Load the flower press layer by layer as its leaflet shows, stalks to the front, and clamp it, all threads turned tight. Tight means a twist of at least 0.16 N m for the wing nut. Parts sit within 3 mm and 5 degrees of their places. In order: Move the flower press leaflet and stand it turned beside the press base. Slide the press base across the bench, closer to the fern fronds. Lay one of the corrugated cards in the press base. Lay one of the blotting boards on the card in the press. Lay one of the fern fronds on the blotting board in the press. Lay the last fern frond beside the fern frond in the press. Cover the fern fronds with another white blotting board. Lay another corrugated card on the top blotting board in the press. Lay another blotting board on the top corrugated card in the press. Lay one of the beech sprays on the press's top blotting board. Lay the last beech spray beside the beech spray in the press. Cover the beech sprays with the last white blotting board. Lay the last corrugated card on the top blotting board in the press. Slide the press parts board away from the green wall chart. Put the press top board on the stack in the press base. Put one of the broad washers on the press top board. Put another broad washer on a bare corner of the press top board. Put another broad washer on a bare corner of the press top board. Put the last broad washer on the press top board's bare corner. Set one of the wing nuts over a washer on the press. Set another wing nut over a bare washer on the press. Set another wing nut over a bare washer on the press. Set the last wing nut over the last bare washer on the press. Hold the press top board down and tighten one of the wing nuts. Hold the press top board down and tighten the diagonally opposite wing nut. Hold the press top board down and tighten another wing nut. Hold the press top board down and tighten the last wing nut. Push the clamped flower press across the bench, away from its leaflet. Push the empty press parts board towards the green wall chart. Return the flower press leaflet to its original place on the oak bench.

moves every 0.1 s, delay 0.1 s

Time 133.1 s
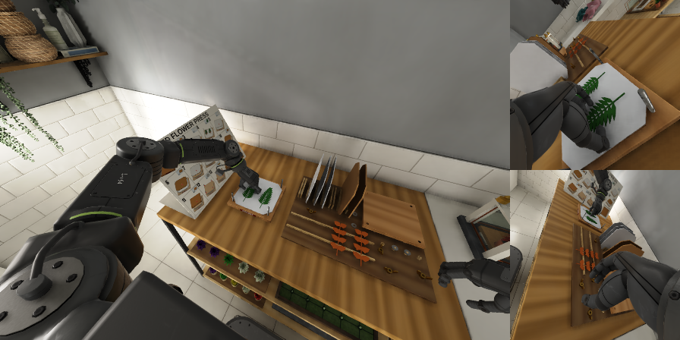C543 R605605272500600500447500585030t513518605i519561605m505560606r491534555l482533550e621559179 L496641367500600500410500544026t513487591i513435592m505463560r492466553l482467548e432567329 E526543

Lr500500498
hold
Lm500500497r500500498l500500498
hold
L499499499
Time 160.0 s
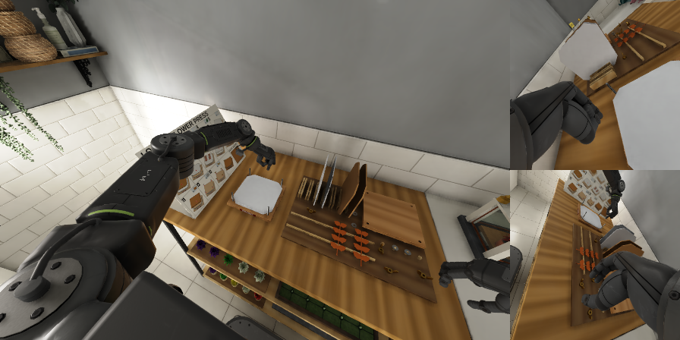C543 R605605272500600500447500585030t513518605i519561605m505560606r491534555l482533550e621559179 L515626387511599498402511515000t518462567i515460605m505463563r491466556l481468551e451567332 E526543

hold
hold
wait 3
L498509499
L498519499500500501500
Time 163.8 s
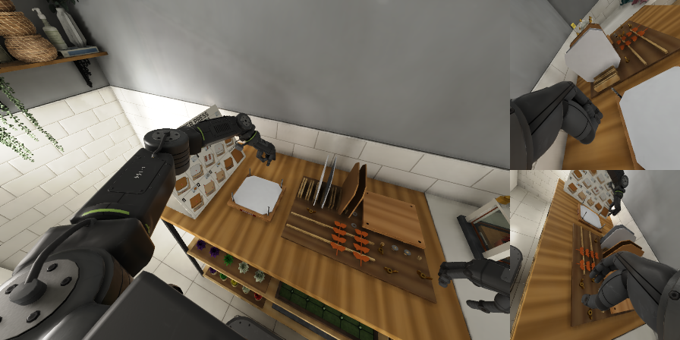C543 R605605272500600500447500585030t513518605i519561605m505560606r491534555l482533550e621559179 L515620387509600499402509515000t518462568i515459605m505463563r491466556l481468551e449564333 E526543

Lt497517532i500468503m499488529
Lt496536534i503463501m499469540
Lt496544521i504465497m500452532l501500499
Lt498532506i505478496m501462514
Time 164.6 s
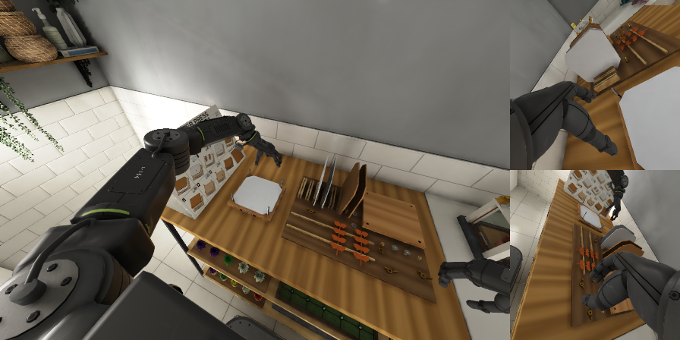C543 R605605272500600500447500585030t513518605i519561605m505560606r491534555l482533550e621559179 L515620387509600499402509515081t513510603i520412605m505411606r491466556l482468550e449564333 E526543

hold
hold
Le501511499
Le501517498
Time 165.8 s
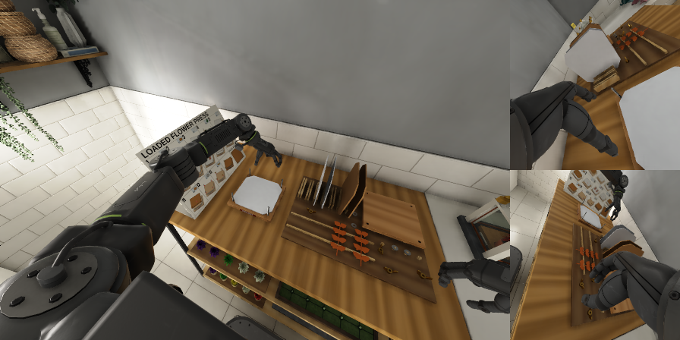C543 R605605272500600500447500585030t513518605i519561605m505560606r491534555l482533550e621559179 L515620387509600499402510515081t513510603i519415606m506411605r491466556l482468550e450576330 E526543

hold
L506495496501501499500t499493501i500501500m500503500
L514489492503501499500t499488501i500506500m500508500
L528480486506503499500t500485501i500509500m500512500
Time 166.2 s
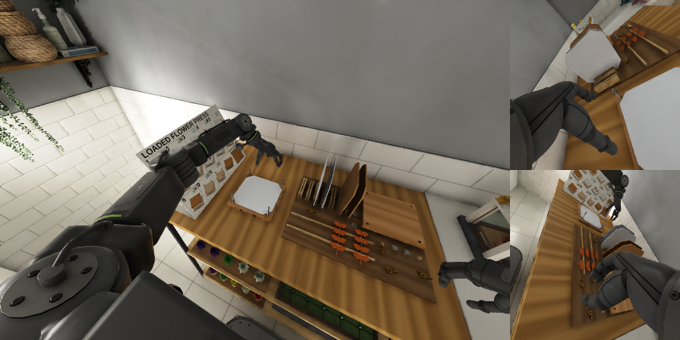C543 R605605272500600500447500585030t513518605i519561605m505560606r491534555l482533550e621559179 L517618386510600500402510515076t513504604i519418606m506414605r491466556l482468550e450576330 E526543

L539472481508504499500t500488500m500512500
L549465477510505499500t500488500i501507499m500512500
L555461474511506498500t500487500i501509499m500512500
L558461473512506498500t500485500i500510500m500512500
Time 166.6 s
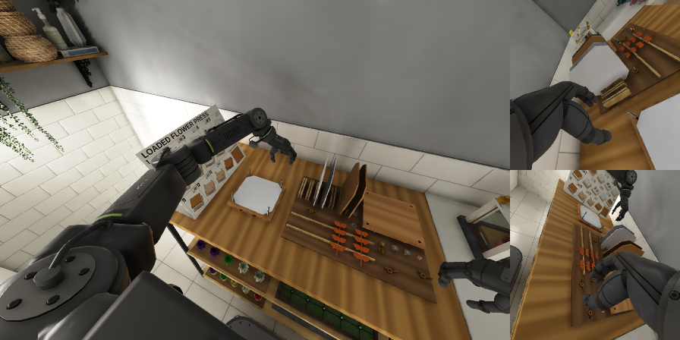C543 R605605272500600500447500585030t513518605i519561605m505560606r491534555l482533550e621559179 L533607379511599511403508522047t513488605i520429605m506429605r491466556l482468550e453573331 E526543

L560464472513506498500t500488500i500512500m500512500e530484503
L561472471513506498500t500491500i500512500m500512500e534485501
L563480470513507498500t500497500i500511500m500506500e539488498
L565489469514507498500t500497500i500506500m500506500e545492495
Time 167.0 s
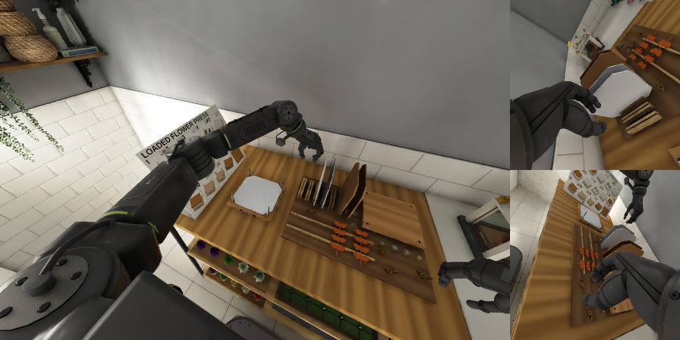C543 R605605272500600500447500585030t513518605i519561605m505560606r491534555l482533550e621559179 L556597370514596525405506531021t513476605i520443606m506443606r491466556l482468550e465568332 E526543

L566496468514507498500t500498499i500501499m500502499e547495491
L563500469514506498500t501491497i499503498m499506498r500500499l500499499
L557502472513506498500t500499500i500501500m500501500r501500500l501500500
L545501479510505498500t500502501l500500501
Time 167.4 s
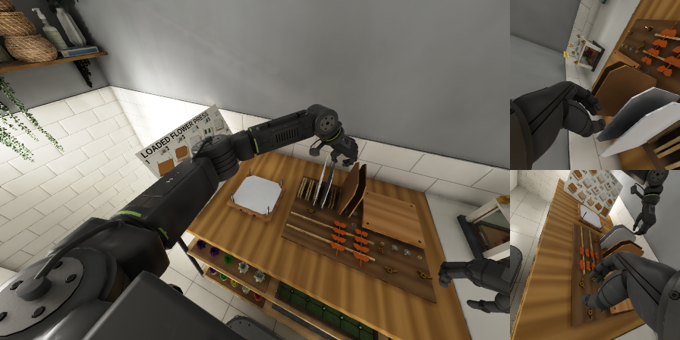C543 R605605272500600500447500585030t513518605i519561605m505560606r491534555l482533550e621559179 L579596360518590540408501539011t513471603i519447604m505448604r492466555l482467549e481565328 E526543

L531501485507503498500
L515500492r499500500
L505500497502501499500r499500500
hold
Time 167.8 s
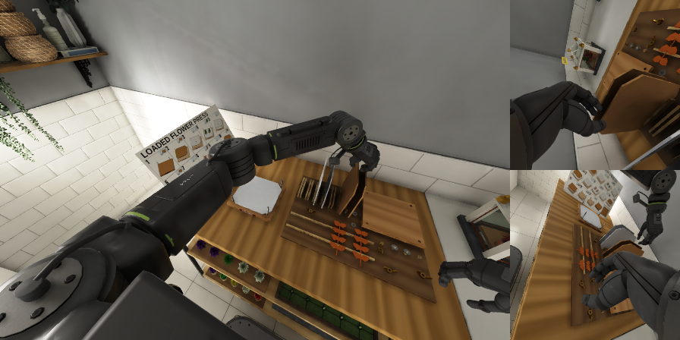C543 R605605272500600500447500585030t513518605i519561605m505560606r491534555l482533550e621559179 L588596356520587545409500542016t513475605i520446605m506446605r492466555l482467550e488565326 E526543

hold
hold
L502502496501500502500
L504506494503500504500
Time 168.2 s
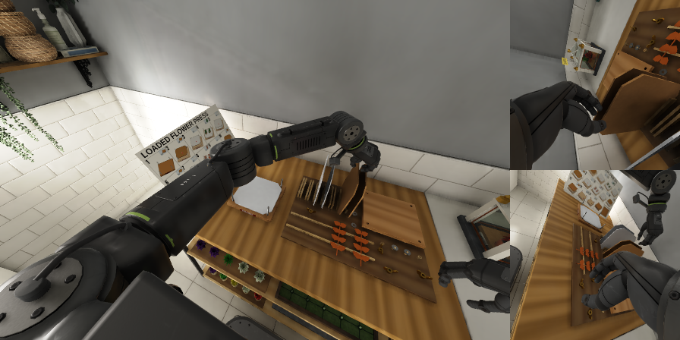C543 R605605272500600500447500585030t513518605i519561605m505560606r491534555l482533550e621559179 L588596356520587545409499542016t513475605i520446605m506446605r491466555l482467551e489565325 E526543

L504512495
L501517497
L499519499
L498516500
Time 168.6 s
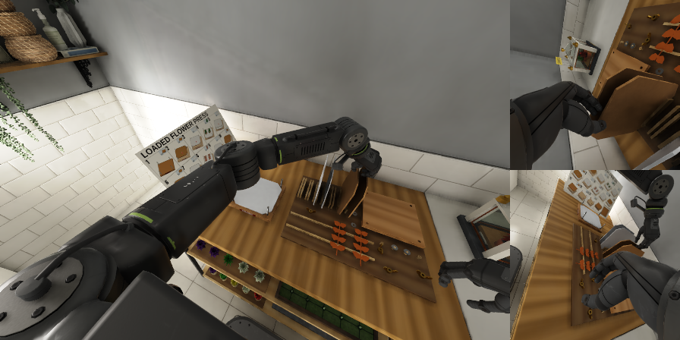C543 R605605272500600500447500585030t513518605i519561605m505560606r491534555l482533550e621559179 L589601355518586547409496542016t513475605i520446605m505447605r491466555l482467551e491567324 E526543

L497511500
L499509500
hold
Lm501494502
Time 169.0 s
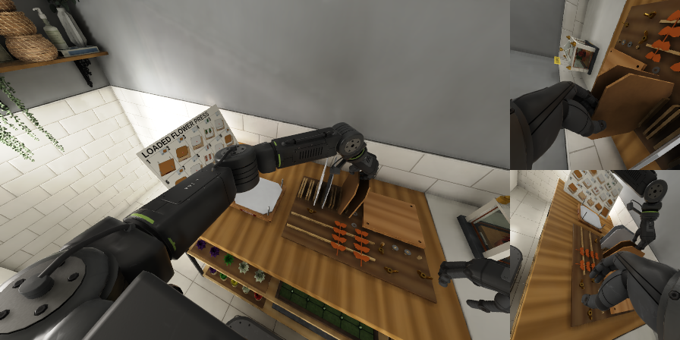C543 R605605272500600500447500585030t513518605i519561605m505560606r491534555l482533550e621559179 L590604355518586547409496542013t513475605i520447605m505451604r491466555l482467551e491568324 E526543

Lm501493502
Lt500496500i500503500m501498502
Lt500494500i500505500m500501502
Lt500494500i500505500m500502502
Lt500494500i500505500m500503501
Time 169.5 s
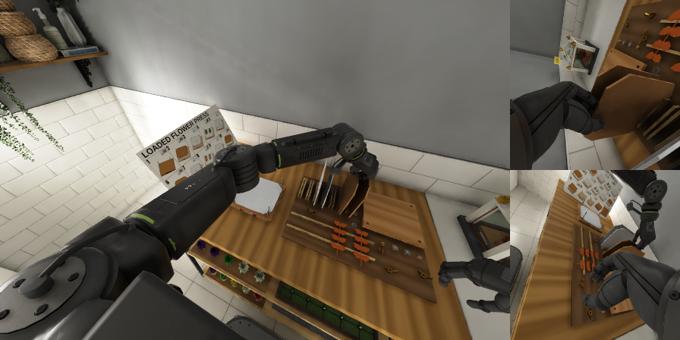C543 R605605272500600500447500585030t513518605i519561605m505560606r491534555l482533550e621559179 L590604355518587547409496542005t513470605i520451605m505455605r491466555l482467551e491569324 E526543

Lt500494500i500505500m500504501
Lt500499499i500505500m501498500
Lt500496499m500501500
Lt501488496i499503498m500504497r500500499l501500499
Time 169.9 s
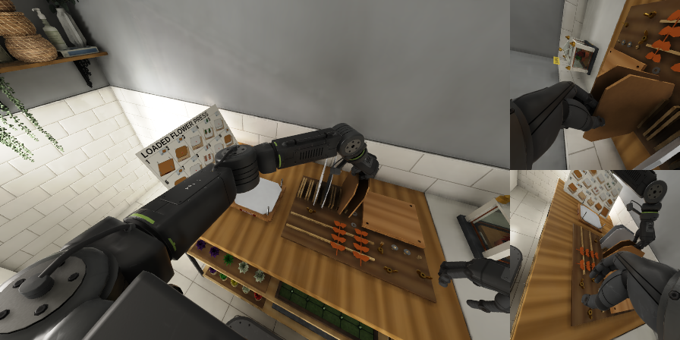C543 R605605272500600500447500585030t513518605i519561605m505560606r491534555l482533550e621559179 L589604355518586547409496542002t512470605i520455606m505456605r491466555l482467551e491569324 E526543

Lt502480493i498506497m499507496r500500497l501500498
Lt503476490i498508496m499510495
Lm499510494l501500498
Lr500500498l501500498
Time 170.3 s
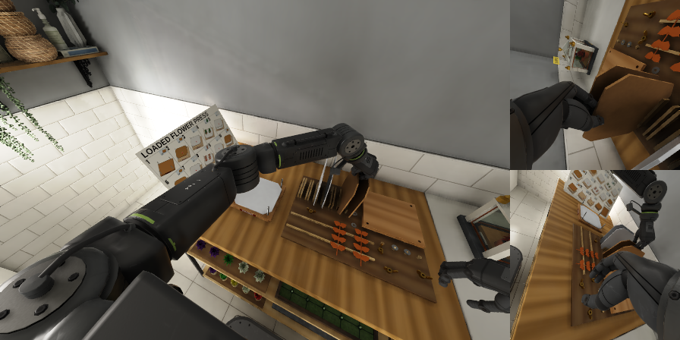C543 R605605272500600500447500585030t513518605i519561605m505560606r491534555l482533550e621559179 L589604355518587547409496542000t512467605i520456605m503456605r491467553l482467548e491569324 E526543

Lt503479491m501511494r500500498
Lr500500498l500500498
hold
Lt504478490r500500498l500500498
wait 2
L498499500i497509496m503511494r500499498l500499498
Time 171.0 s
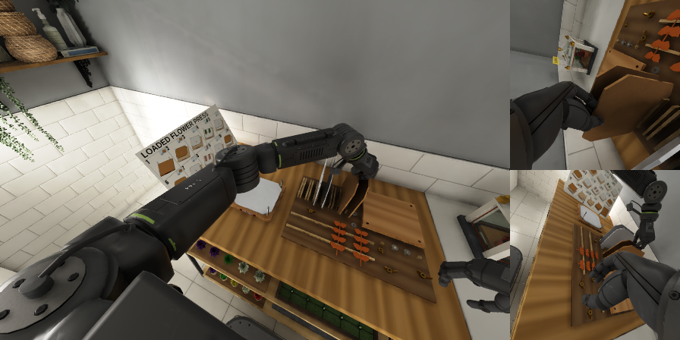C543 R605605272500600500447500585030t513518605i519561605m505560606r491534555l482533550e621559179 L589604355517587547409495542000t511467605i520456605m501456605r492467549l482467545e491568324 E526543

hold
hold
hold
L498494500
L498487500t503479491i499509496r500499499l500499500
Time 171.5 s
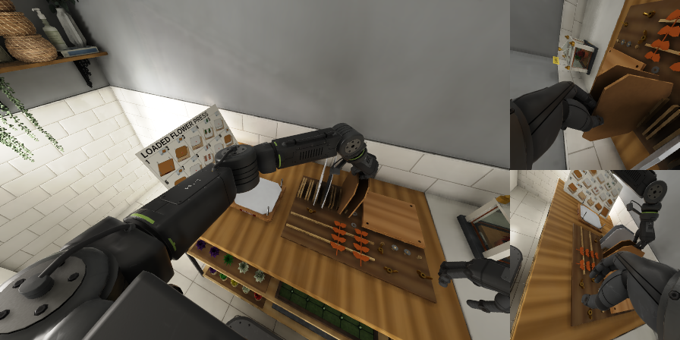C543 R605605272500600500447500585030t513518605i519561605m505560606r491534555l482533550e621559179 L589604355517587547409495542000t512467605i518456605m503456605r492466548l482466543e491568324 E526543

L499471499
L499456499e503476501
L498439498e505466501
Re501498501 L497428498r499499500e507459498
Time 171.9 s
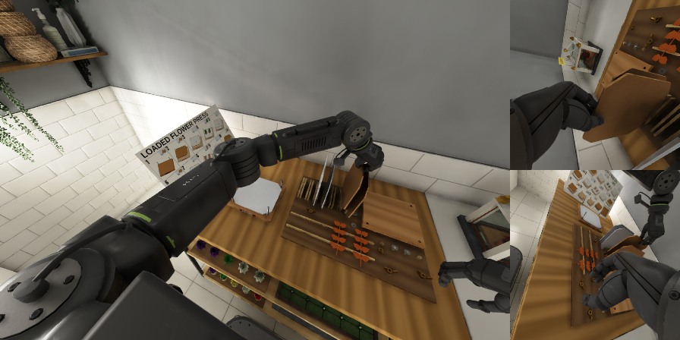C543 R605605272500600500447500585030t513518605i519561605m505560606r491534555l482533550e621559179 L589591355517586547409495542000t512467605i519455605m503456605r492465547l482465543e491561325 E526543

L495423498501501500500e507457497
L489426498503502500500
L473439497509506500500
L456454495515510500500
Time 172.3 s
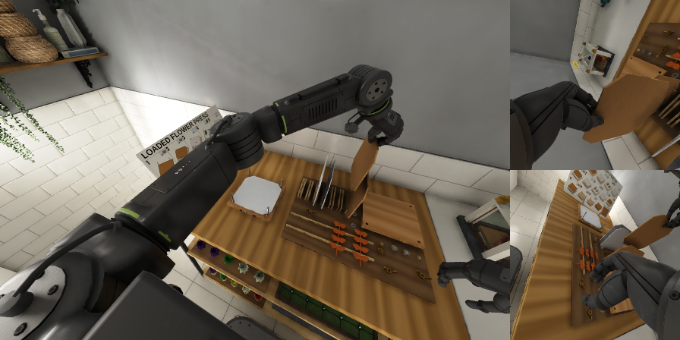C543 R605606272500600500447500585030t513518605i519561605m505560606r491534555l482533550e620559179 L585565355519584550411494545000t512467605i519455605m503456605r491464547l482465543e489548326 E526543

L438470494522515501500
L426482492526518501500
L420490492529519501500e416506515
L419495491529520502500e416508507
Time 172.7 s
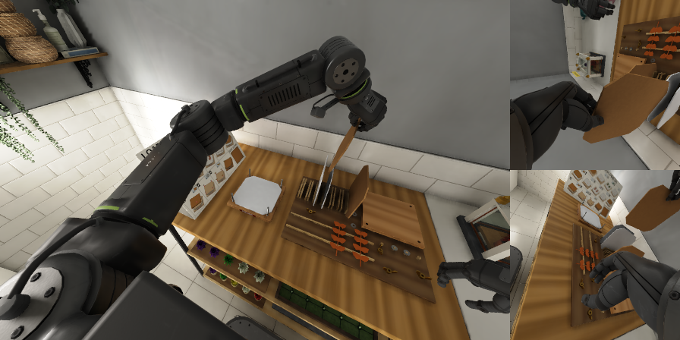C543 R605606272500600500447500585030t513518605i519561605m505560606r491534555l482533550e621558179 L563556353531566569421478557000t512467605i519455605m503456605r491464547l482465543e464548333 E526543

Re501502501 L424506492528520505500e420512500
L431520493527521507500e426515492
L440538495526521510500t501479491
L447551496525521513500
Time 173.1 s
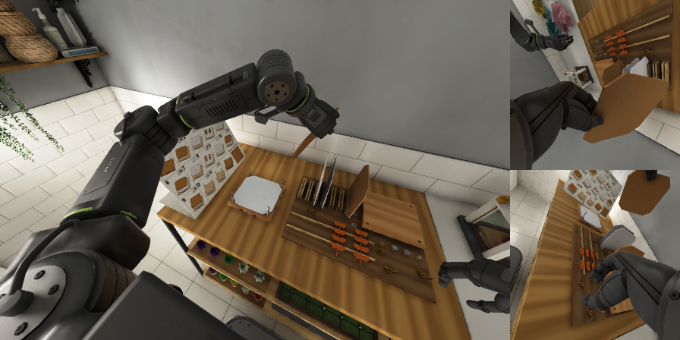C543 R605605272500600500447500585030t513518605i519561605m505560606r491534555l482533550e621559179 L538559351546542578439451562000t512467605i519455605m503456605r491464547l482465543e436552331 E526543

L451560496525521515500
L452563496525521515500
L452564496525521515500
L452563496525520515500
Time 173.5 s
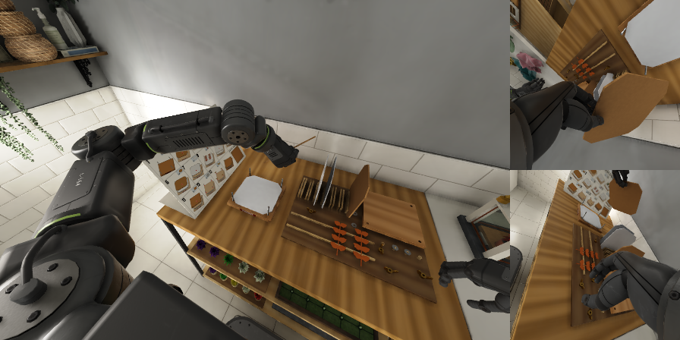C543 R605605272500600500447500585030t513518605i519561605m505560606r491534555l482533550e621559179 L522581350560527575466424555000t512467605i519455605m503456605r491464547l482465543e417560322 E526543

L453562496525520515500
L454561496525520515500
L455558496524520515500
L458554496522518514500
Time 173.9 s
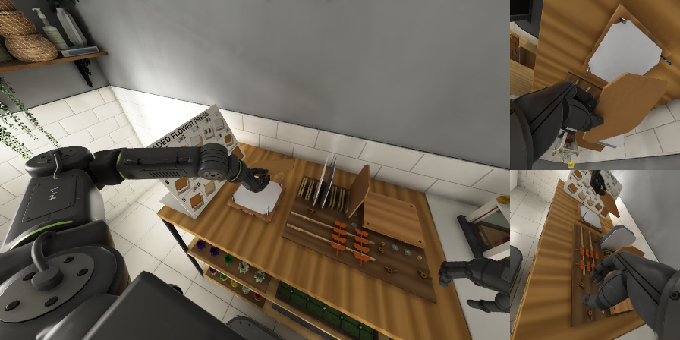C543 R605605272500600500447500585030t513518605i519561605m505560606r491534555l482533550e621559179 L506603348574517565493406533000t512467605i519455605m503456605r491464547l482465543e402564310 E526543

L467543497517514511500
L477530497512510507500
L487516498507506504500
L494507499
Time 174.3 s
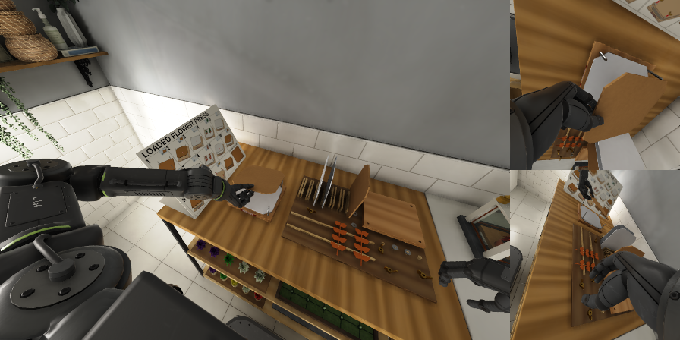C543 R605605272500600500447500585030t513518605i519561605m505560606r491534555l482533550e621559179 L497615347582514556506401516000t512467605i519455605m503456605r491464547l482465543e397564304 E526543

hold
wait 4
L500499499
L501499499
hold
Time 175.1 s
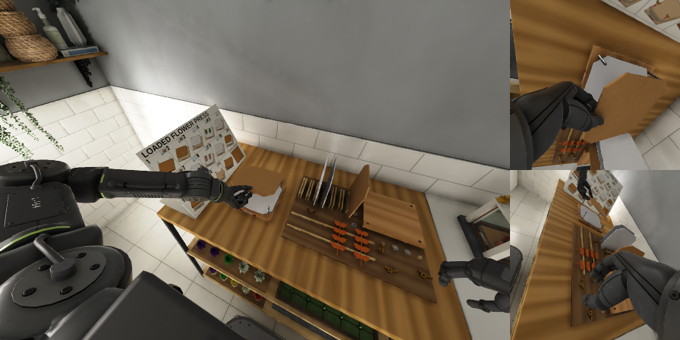C543 R605605272500600500447500585030t513518605i519561605m505560606r491534555l482533550e621559179 L496615347582514556507401515000t512467605i519455605m503456605r491464547l482465543e396564304 E526543

hold
hold
L499506500502500502500
L498513501504500504500
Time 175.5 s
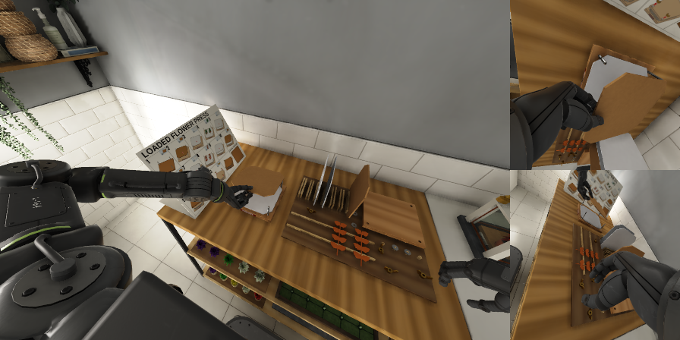C543 R605605272500600500447500585030t513518605i519561605m505560606r491534555l482533550e621559179 L497616347582514556508401514000t512467605i519455605m503456605r491464547l482465543e397564305 E526543

L498523501
L498530501502500502500
L499531501501500501500t500479491i498510495m501512493
L500528500501500500500
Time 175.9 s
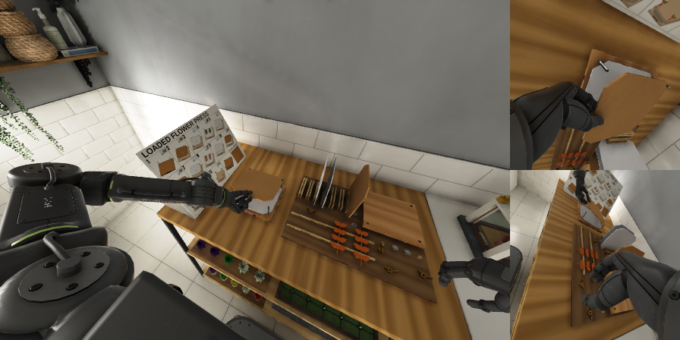C543 R605605272500600500447500585030t513518605i519561605m505560606r491534555l482533550e621559179 L496626348581515556511401511000t512467605i519455605m503456605r491464547l482465543e399568306 E526543

L500521500502500500500
L500514500i498509496m500511494
hold
L500502500
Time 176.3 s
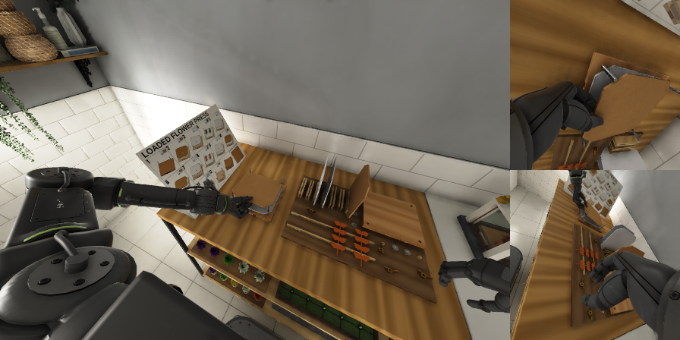C543 R605605272500600500447500585030t513518605i519561605m505560606r491534555l482533550e621559179 L496632349581514556511401509000t511467605i519456605m503456605r491464547l482465543e400571307 E526543

hold
Lm501512493
hold
Lt500484494i499507497m501510494
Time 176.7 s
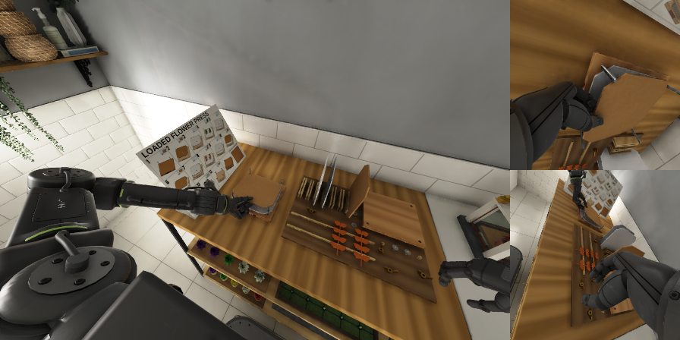C543 R605605272500600500447500585030t513518605i519561605m505560606r491534555l482533550e621559179 L497632349581514556511401510000t512467605i519456605m506457605r491464547l482465543e400571307 E526543

Lt500494498i500502499m498504498
Lt499500500i500499500m496499500
Lt499501499i500498500m496498500
Lt499501500i500498500m499498500
